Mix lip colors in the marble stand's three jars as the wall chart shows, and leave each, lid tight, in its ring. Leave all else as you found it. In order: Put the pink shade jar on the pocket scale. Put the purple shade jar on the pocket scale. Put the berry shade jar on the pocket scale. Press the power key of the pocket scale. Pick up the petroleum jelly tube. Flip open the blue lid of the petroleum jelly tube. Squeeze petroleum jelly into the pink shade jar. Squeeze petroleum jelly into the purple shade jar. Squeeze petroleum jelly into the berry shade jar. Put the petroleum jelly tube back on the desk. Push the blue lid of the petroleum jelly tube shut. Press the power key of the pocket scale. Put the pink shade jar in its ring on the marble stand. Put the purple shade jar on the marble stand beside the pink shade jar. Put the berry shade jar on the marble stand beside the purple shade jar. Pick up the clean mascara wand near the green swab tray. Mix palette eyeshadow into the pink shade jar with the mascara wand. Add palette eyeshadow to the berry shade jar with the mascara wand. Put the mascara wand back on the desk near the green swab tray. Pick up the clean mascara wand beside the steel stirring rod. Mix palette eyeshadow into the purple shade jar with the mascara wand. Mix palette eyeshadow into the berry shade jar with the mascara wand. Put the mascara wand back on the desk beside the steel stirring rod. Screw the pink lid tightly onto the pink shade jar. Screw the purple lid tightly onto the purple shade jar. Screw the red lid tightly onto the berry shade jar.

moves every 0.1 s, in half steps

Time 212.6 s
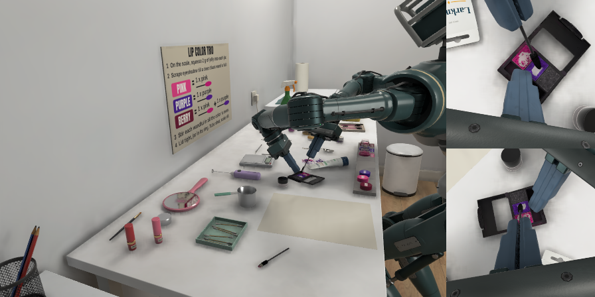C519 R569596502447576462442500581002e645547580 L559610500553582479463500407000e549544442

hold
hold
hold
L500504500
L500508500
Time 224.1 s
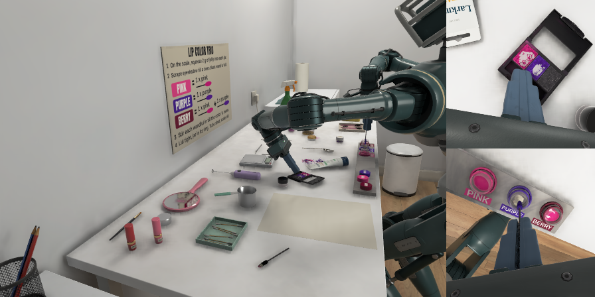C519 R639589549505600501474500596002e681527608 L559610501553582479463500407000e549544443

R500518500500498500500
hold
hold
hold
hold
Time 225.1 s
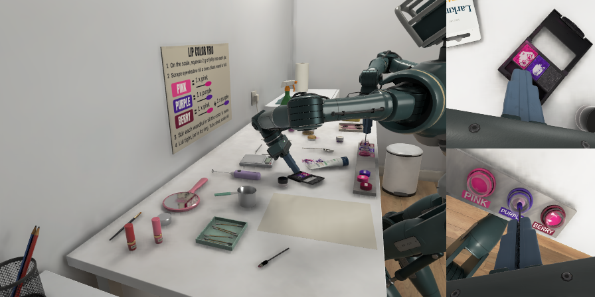C519 R639592549504600501473500596002e681529609 L559610501553582479463500407000e549544443

R498500501
hold
L501512497
hold
hold
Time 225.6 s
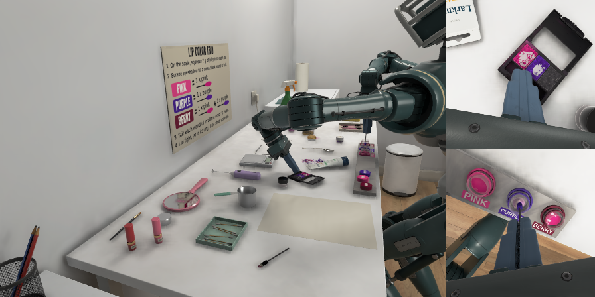C519 R639592549505600501473500596002e681529609 L559610501553582479463500407000e549544443

hold
hold
R493498504
R489496505
R492498496
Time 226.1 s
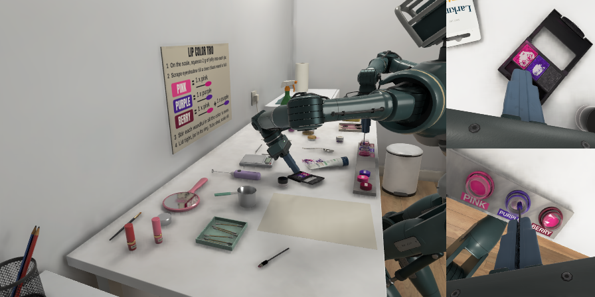C519 R638591550505600501473500596002e681529609 L559610501553582479463500407000e549544443

R500500486
R511500488
R518500498
R511500512
R499500520
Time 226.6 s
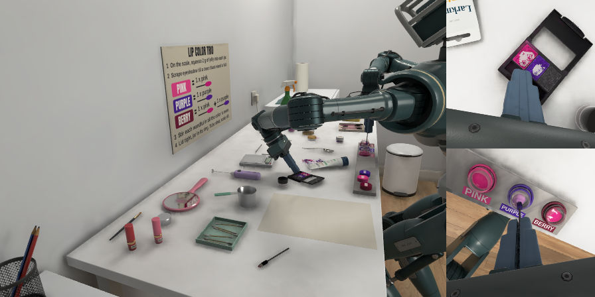C519 R641591550504600501473500596002e681529609 L559610501553582479463500407000e549544443

R487502513
R481502501
R487500487
R499500481
R511500488
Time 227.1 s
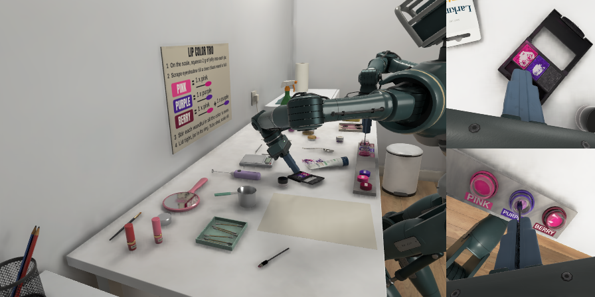C519 R639591548505600501473500596002e679529608 L559610501553582479463500407000e549544443

R516500499
R509500513
R499500520
R489502509
R483502497
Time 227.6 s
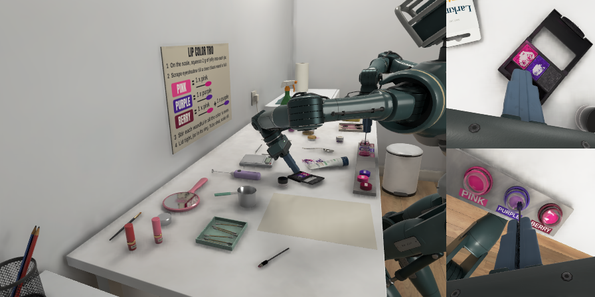C519 R639591550505600501473500596002e682529609 L559610501553582479463500407000e549544443

R488500489
R498500487
R507500493
R510500501
R506500508
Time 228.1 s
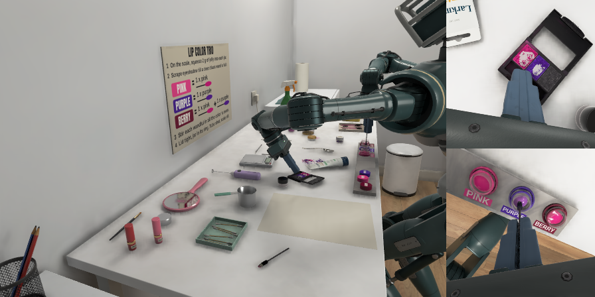C519 R640591549504600501473500596002e680529608 L559610501553582479463500407000e549544443

R499500513
R489502509
R485502503
R489500491
R499500484
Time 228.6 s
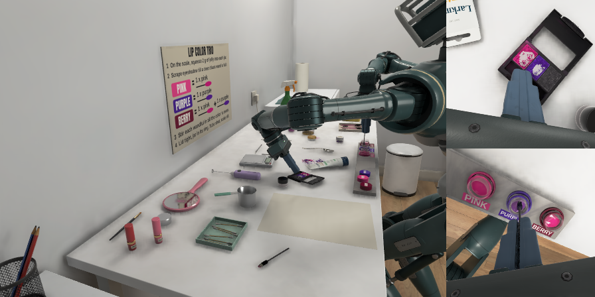C519 R638591549505600501473500596002e680529608 L559610501553582479463500407000e549544443

R511500488
R518500498
R511500512
R499500520
R486502512
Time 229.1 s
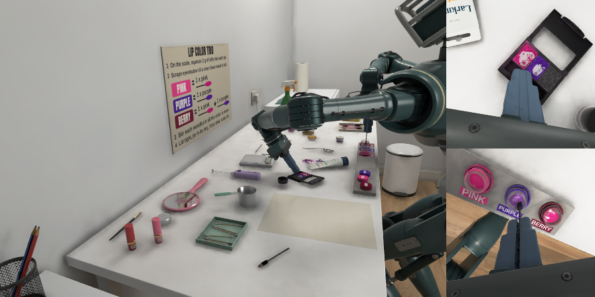C519 R640591551504600501473500596002e682530609 L559610501553582479463500407000e549544443

R480502499
R487500487
R499500484
R512500489
R516500499
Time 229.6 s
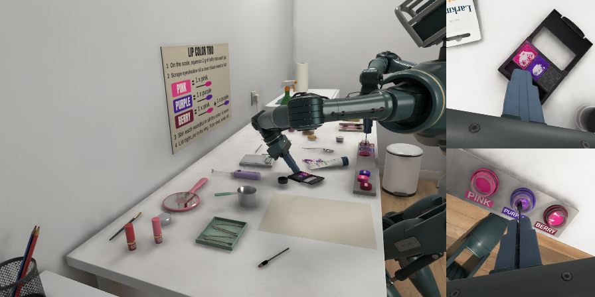C519 R640592548505600501473500596002e680529608 L559610501553582479463500407000e549544443

R509500511
R501500519 L501514497
R491500511
R483500499 L501512497
R488500489
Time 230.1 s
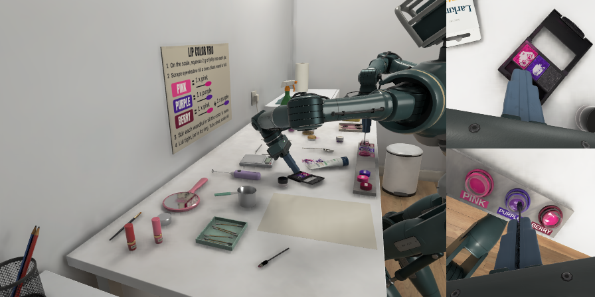C519 R638591550505600501473500596002e681530609 L559610501553582479463500407000e549544443

R498502487
R507500493
R510500501e508490502
R506500508e512492504
R501500512
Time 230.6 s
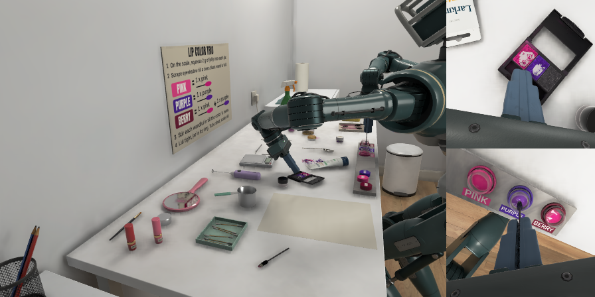C519 R640591550504600501473500596002e681529609 L559610501553582479463500407000e549544443

R498502508
hold
R498500501
hold
hold
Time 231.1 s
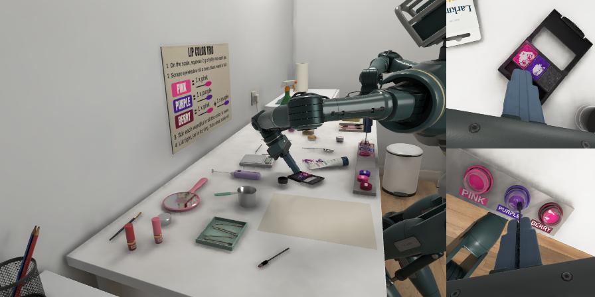C519 R640591550505600501473500596002e682529609 L559610501553582479463500407000e549544443

hold
hold
hold
R490500499
R483500499
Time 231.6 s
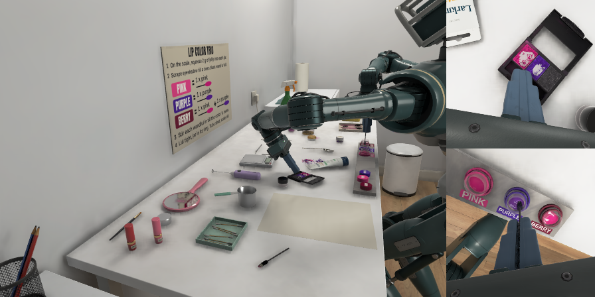C519 R639591550505600501473500596002e682529609 L559610501553582479463500407000e549544443

R489502491
R501502483
R511500488
R516500499
R511500512
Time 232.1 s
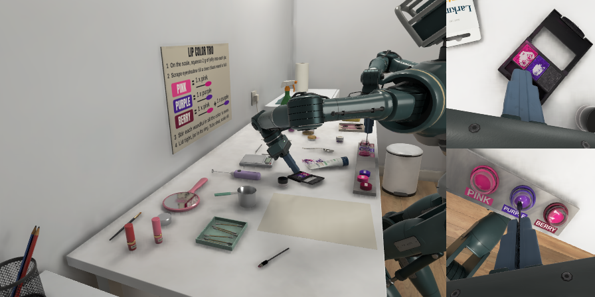C519 R641591548504600501473500596002e680529608 L559610501553582479463500407000e549544443

R499500520
R487500513
R480502499
R487502487
R499500481
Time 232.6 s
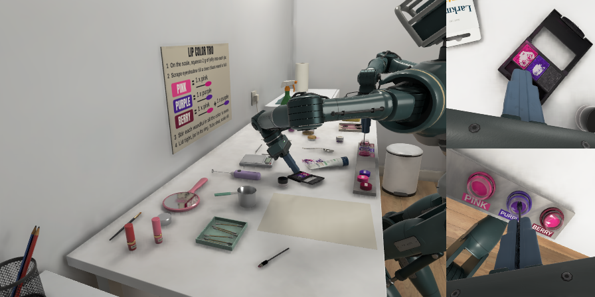C519 R638592549505600501473500596002e680529608 L559610501553582479463500407000e549544443

R511500488
R516500499
R511500512
R501500519
R489502512
